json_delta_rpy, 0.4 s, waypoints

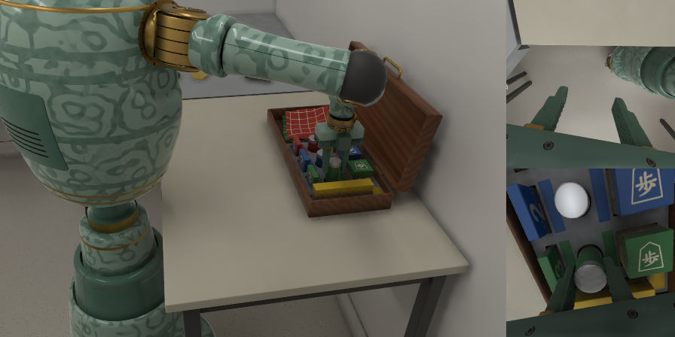R 379 -423 875, 0 1 -100, 70 -72 -1, 35. L 334 227 1003, 1 0 -100, -85 -53 -1, 60. Base. Camera -564 -796 1537, 69 45 -56, 56 -83 1

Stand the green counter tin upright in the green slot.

{"right": {"position": {"x": -0.1, "y": 0.7, "z": -19.0}, "rotation": {"roll": 0.0, "pitch": -0.1, "yaw": 0.0}, "grip": 0.23}, "left": {"position": {"x": 0.8, "y": 0.1, "z": 0.0}, "rotation": {"roll": -0.2, "pitch": -0.1, "yaw": 0.0}}, "base": {"forward": -0.3, "left": 0.1, "turn_left": 0.0}}
